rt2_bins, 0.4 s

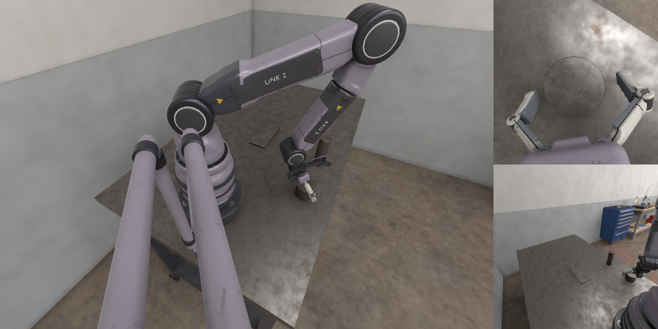R 310 -54 31, 40 1 -92, 2 -100 0, 92. Camera 2 -421 570, 19 69 -70, 96 -27 0

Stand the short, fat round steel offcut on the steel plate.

0 129 128 125 128 128 128 111
